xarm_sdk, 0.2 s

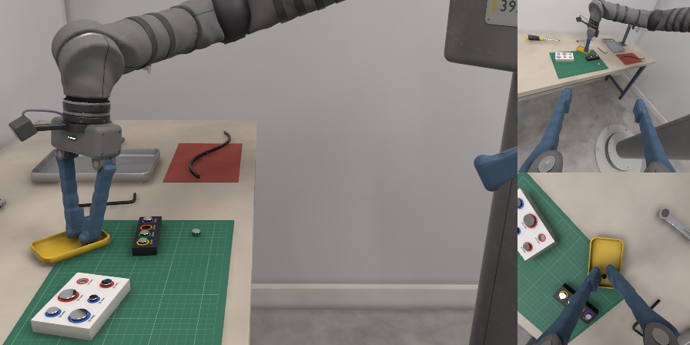R 640 -383 22, 17 4 -98, 25 -97 0, 12. L 397 109 223, 14 -85 -51, -97 -21 9, 124. Camera 947 347 409, -62 -69 -37, -75 67 0
right.set_servo_cartesian([639.7, -382.7, 21.8, 180.0, -10.1, 14.5])
right.set_gripper_position(82)
left.set_servo_cartesian([397.3, 109.4, 222.6, 169.8, -58.9, -69.0])
left.set_gripper_position(850)

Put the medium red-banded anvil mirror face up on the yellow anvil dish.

right.set_servo_cartesian([639.7, -382.7, 32.8, 180.0, -10.2, 14.4])
right.set_gripper_position(123)
